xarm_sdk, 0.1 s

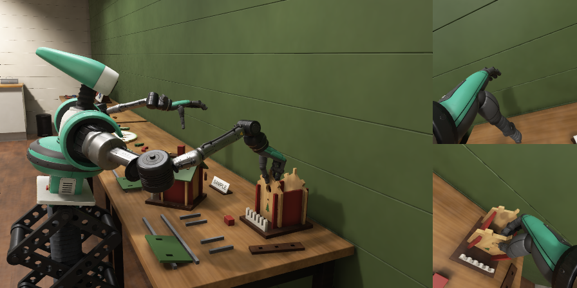R 619 -423 172, 2 1 -100, 100 4 2, 5, tips 15 37 124, 23 56 126, 6 57 125, -11 43 56, -22 42 51. L 593 194 290, 57 -29 -77, -82 -16 -55, 96, tips 15 30 113, 21 -122 113, 4 -124 114, -13 -124 110, -29 -119 90. Base. Camera -79 -1439 576, 42 88 -23, 90 -43 2
right.set_servo_cartesian([618.8, -423.3, 171.8, 178.7, -0.5, 92.2])
right.set_gripper_position(42)
right.move_thumb(15.1, 36.7, 124.2)
right.move_index(23.3, 56.3, 125.5)
right.move_middle(6.0, 56.6, 125.0)
right.move_ring(-10.5, 43.2, 55.8)
right.move_little(-22.0, 41.7, 51.3)
left.set_servo_cartesian([593.2, 194.3, 290.2, -144.3, -19.0, -92.1])
left.set_gripper_position(850)
left.move_thumb(14.7, 29.8, 112.8)
left.move_index(21.4, -122.4, 112.9)
left.move_middle(4.4, -124.0, 114.2)
left.move_ring(-12.6, -123.8, 110.3)
left.move_little(-29.0, -119.4, 90.0)
base.move(0.0, 0.0, 0.0)

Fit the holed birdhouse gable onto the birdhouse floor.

right.set_servo_cartesian([619.1, -423.3, 164.4, 178.6, -0.5, 92.3])
right.set_gripper_position(0)
right.move_thumb(17.5, 55.7, 117.3)
right.move_index(21.7, 44.9, 121.8)
right.move_middle(5.6, 49.4, 121.8)
right.move_ring(-10.8, 43.6, 55.5)
right.move_little(-21.3, 40.8, 52.0)
left.set_servo_cartesian([593.0, 194.4, 290.4, -144.2, -19.0, -92.1])
left.move_thumb(14.6, 30.1, 112.4)
left.move_index(21.3, -122.4, 112.9)
left.move_middle(4.5, -123.8, 114.2)
left.move_ring(-12.7, -123.7, 110.3)
left.move_little(-29.1, -119.5, 90.3)
